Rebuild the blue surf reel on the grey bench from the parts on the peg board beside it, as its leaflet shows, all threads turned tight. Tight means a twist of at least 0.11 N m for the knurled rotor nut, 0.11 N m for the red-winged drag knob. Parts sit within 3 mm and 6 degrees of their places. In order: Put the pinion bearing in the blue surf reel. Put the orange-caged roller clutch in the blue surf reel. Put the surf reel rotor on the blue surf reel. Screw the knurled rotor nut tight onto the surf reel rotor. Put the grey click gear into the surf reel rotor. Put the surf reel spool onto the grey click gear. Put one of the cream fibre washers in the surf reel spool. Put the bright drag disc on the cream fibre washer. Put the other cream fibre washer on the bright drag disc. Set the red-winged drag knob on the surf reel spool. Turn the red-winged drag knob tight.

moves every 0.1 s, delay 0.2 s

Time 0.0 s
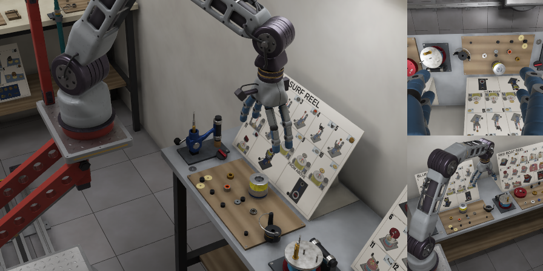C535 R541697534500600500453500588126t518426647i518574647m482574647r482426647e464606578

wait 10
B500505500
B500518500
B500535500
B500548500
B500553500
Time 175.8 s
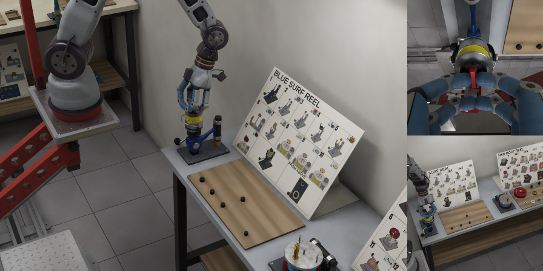C535 R492734614469594485545500411004t518489630i518508630m482506629r482494629e452602628

R500500500t500508496i500490495
hold
hold
hold
R500500500
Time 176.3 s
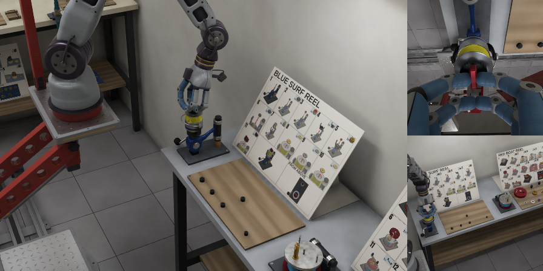C535 R492734615470594485544500410004t518489630i518509631m482506629r482494629e452602628

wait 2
Rm500492495r500508495
Rt500505497i500493497m500495497r500505497
Rt500502499i500498499m500499499r500501499
Rt500499500i500501500m500501500r500499500
Rm500502500r500498500
Rt500499500i500501500m500502500r500498500
Rt500499500i500501500m500502500r500498500
Rt500497500i500503500m500504500r500496500
Rt500493499i500507499m500509500r500491500
Rt500490501i500510500m500512501r500488501
Rt500490500i500511500m500512501r500488501
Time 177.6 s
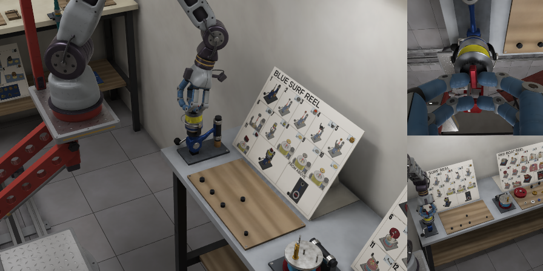C535 R492734614469594485544500410013t518484631i518513631m482512630r482488630e452602628

Rt500490500i500512500m500512501r500488501
Rt500488503i500512500m500512500r500488500
Rt500489506i500512504m500512504r500488504
Rt500490509i500511508m500512508r500488508
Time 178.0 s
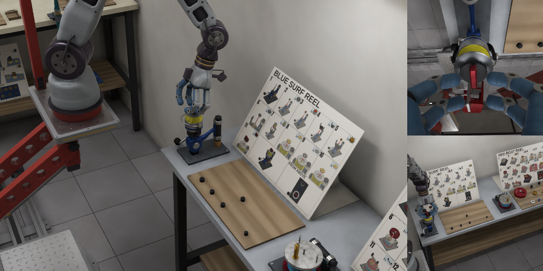C535 R492734615469594485544500410041t518470632i518527631m482527631r482473631e452602628

Rt500490512i500508511m500511512r500489512
Rt500491510i500511512m500507511r500493511
Rm500506508r500493508
hold
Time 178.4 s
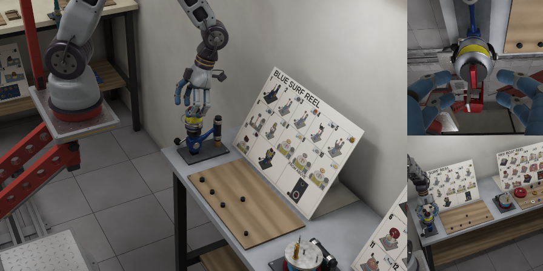C535 R492734615469594485544500410065t518458643i518539641m482540641r482460641e452602628

Rt501500500
Rm500501500
hold
hold
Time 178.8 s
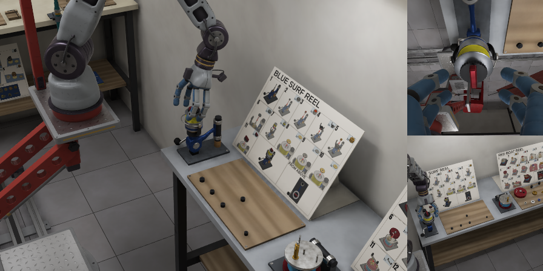C535 R492734615469594485544500410075t519455647i518546647m482545647r482454647e452602628

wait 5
R501499500
R502498501
R502498501500500501500
R501497501
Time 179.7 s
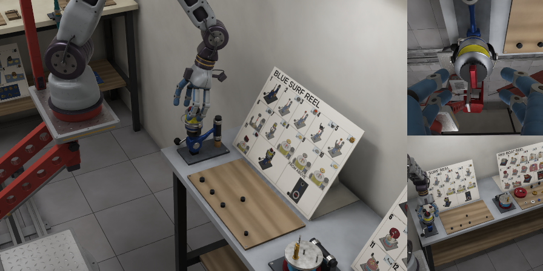C535 R492733615469594485544500410075t519455647i518546647m482545646r482454647e452602628

R501497500
R501497501
R501498501499500501500
R500497501
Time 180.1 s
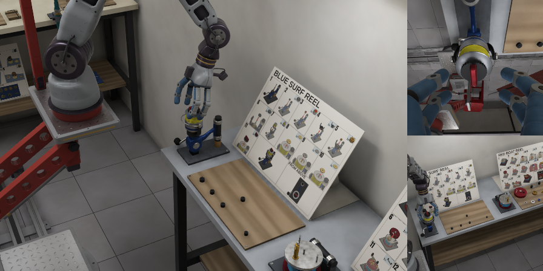C535 R492732615469594485544501410075t519455647i518546647m482545646r482454647e452601628

R501497499
R501497498500500501500
R502498498
R502498498
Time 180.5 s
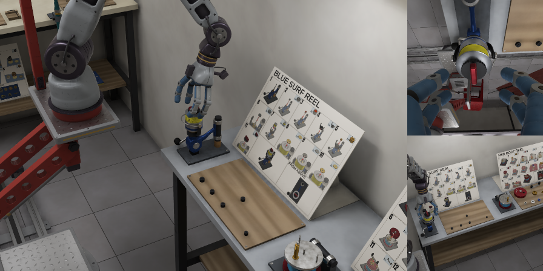C535 R493731615468593484544500410075t519455647i518546647m482545646r482454647e452601628

R503497498
R503497497499500501500
R502498497
R501500497
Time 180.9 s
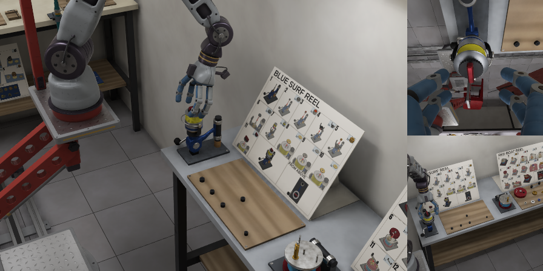C535 R494730614467593484544500410075t519455647i518546647m482545646r482454647e452602628

R501500497
R502500497
R503500495
R505500494
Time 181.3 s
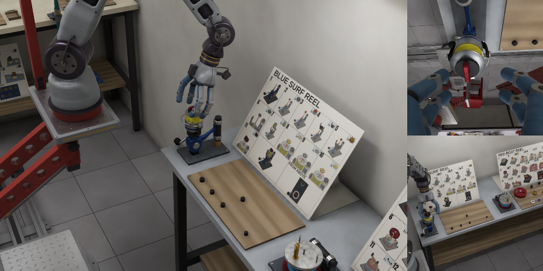C535 R494730613466593484544500410075t519455647i518546647m482545646r482454647e453602627

R513500494500498500500
R519500494500497500500
R520501491500496500500
R516500487500496499500
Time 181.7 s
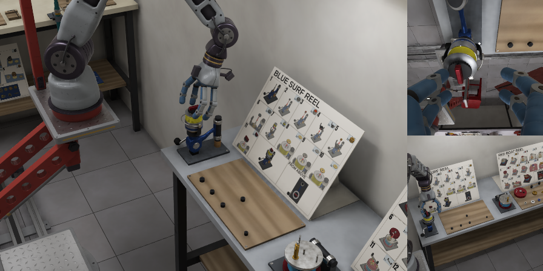C535 R499730610466593483546500411075t519455647i518546647m482545646r482454647e455604626

R509500484500496499500
R502500482500496500500t499503500
R494500484500495500500
R488500488500495500500
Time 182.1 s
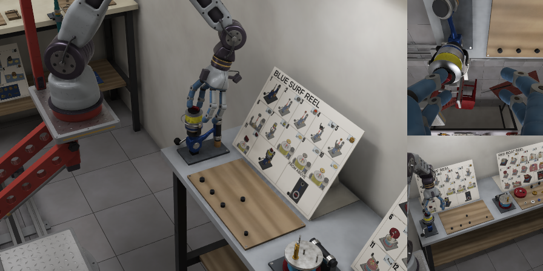C535 R503730604468593481551500414077t519453647i518546647m482545646r482454647e457605624

R483500496500496500500t500502500
R483501504500496500500
R486500511499496500500
R491500516499495500500t500498500
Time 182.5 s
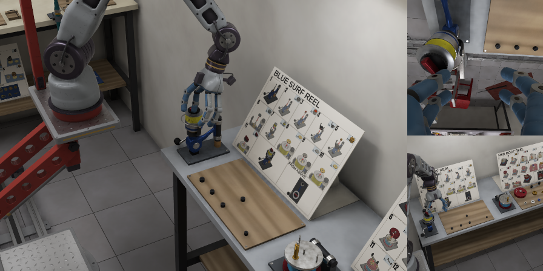C535 R497730602469593480556500417072t518458647i518546647m482545646r482454647e454603624

R499500519500496500500t500497500
R506500519500496500500t500496500
R515501515500496500500t500496500
R519501509500496500500t500497500
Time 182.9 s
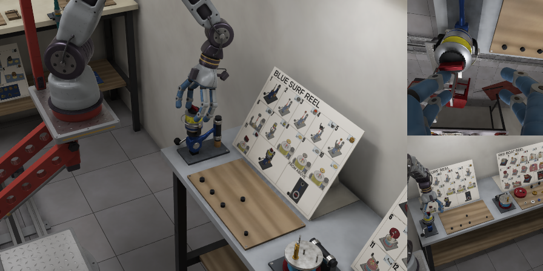C535 R496730608471593477561500421073t518456647i518546647m482545646r482454647e452602627

R520501500500496500500
R518500493500496500500
R513500486500496500500
R507500483500496500500t500503500
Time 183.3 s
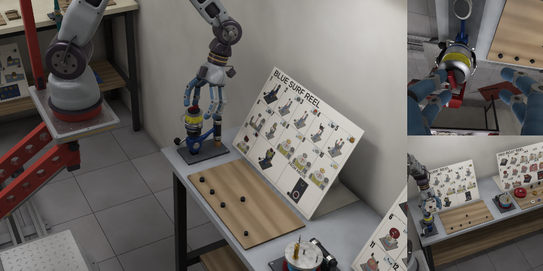C535 R504730609472593475566500425078t518452647i518546647m482545646r482454647e457604628

R498500482500496500500
R491500485500496500500t500504500
R484500491500496500500t500503500
R484500497500496500500
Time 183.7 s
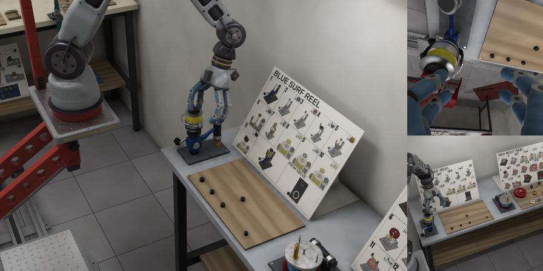C535 R504730603473593474569500428074t519455647i518546647m482545646r482454647e456604626

R489500500500497500500
hold
Rt500498500
hold
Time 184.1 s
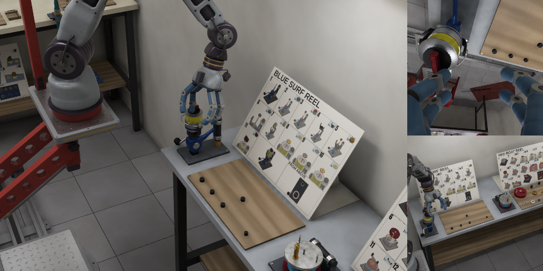C535 R500730602474593473572500431072t519457646i518546647m482545646r482454647e453602626

Rt500497500
R497500504500499500500
R492500511500497500500t500497500
R492500517500496500500t500496500
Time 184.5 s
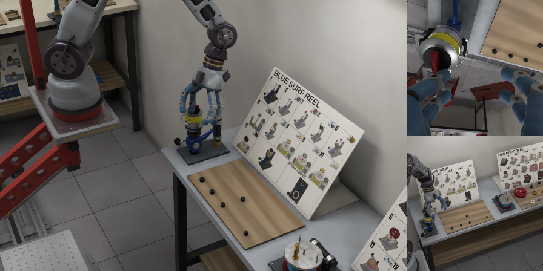C535 R499730602474593473573500431073t518457646i518546647m482545646r482454647e453602626

R497500519500496500500
R506501518500496500500
R513501516500496500500
R518501510500496500500
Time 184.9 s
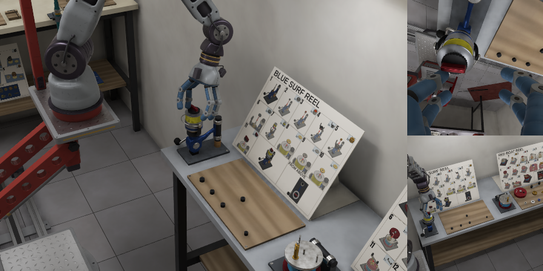C535 R498730609476593471576500436076t518454646i518546647m482545646r482454647e452601629

R520500502500496500500
R518500493500496500500t500501500
R514500487500496500500t500503500
R507500484500496499500
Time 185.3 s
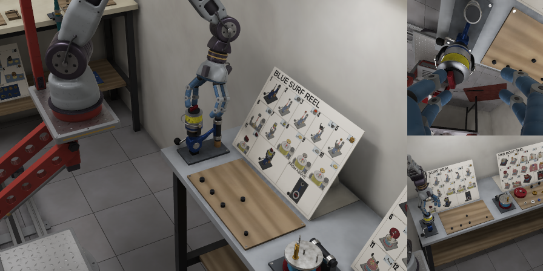C535 R506730611477593470580500440078t518451646i518546647m482545646r482454647e456604630

R500500483500496499500t500504501
R492500485500496500500t500505501
R485500490500496500500
R482501498500496500500t499501500
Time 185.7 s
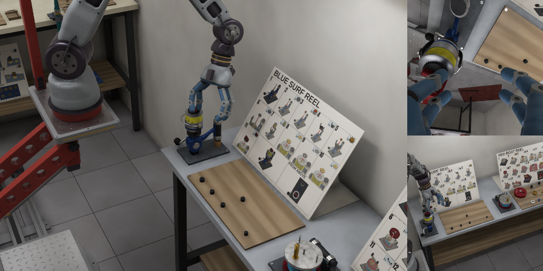C535 R506730605479593469583500444074t519455647i518546647m482545646r482454647e455603628

R482501505500495500500
R487501513499495500500
R493500518499496500500t500497500
R501500520500496500500t500496500
